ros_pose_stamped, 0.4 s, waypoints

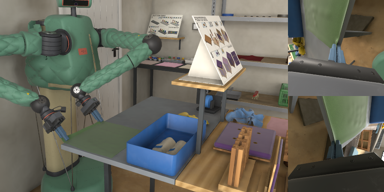R 430 -531 811, 71 0 -71, 71 0 71, 2. L 432 -259 812, 71 -1 -71, -71 1 -71, 3. Base. Camera 1311 -1423 1385, -44 85 -28, 88 47 2
right_pose: {position: {x: 0.4305, y: -0.5310, z: 0.8111}, orientation: {x: 0.654, y: 0.652, z: 0.273, w: 0.270}}
right_gripper: {position: 0.0023}
left_pose: {position: {x: 0.4316, y: -0.2591, z: 0.8119}, orientation: {x: -0.650, y: 0.656, z: -0.271, w: 0.270}}
left_gripper: {position: 0.0029}
base: {forward: 0.0000, left: 0.0000, turn_left: 0.000}

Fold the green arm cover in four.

right_pose: {position: {x: 0.4310, y: -0.5311, z: 0.8131}, orientation: {x: 0.655, y: 0.652, z: 0.270, w: 0.270}}
right_gripper: {position: 0.0000}
left_pose: {position: {x: 0.4326, y: -0.2579, z: 0.8133}, orientation: {x: -0.651, y: 0.657, z: -0.269, w: 0.268}}
left_gripper: {position: 0.0057}
base: {forward: 0.0001, left: 0.0000, turn_left: 0.000}
